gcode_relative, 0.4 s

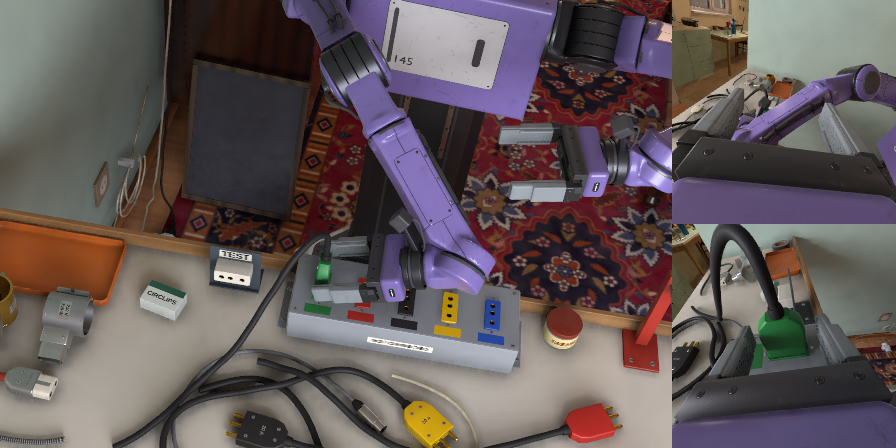R 562 -99 981, 6 -94 -32, -100 -7 0, 76. L 474 131 1197, 24 -97 -7, -97 -24 2, 94. Camera 1561 0 2244, -65 -6 -75, -20 97 10

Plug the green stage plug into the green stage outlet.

T1 G91 G1 X-0.7 Y19.3 Z5.3 A10.2 B0.5 C0.1 S76.2
T2 G91 G1 X-7.0 Y28.2 Z1.6
